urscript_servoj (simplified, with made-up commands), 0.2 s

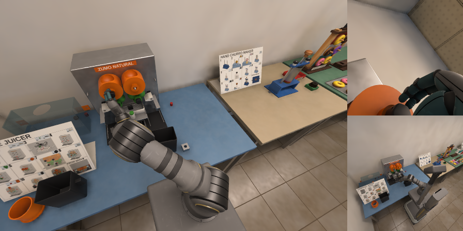R joints -52 51 -25 104 32 -93 -14, 585 238 337, 100 0 0, 0 24 97, 41, tips 13 12 105, 18 66 106, 4 66 105. Torso joints 579. Base. Camera 11 132 786, 60 -23 -77, -36 -93 0
servoj([-0.9111, 0.8826, -0.4335, 1.8235, 0.5505, -1.6197, -0.2368])
rq_move(126)
set_thumb([0.013, 0.012, 0.105])
set_index([0.018, 0.066, 0.106])
set_middle([0.004, 0.066, 0.105])
set_torso([0.579])
set_base([0.000, 0.000, 0.0000])

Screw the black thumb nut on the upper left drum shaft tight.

servoj([-1.0502, 0.8007, -0.7220, 1.9823, 0.1551, -1.4320, -0.5499])
set_thumb([0.013, 0.013, 0.105])
set_base([0.000, 0.000, -0.0001])
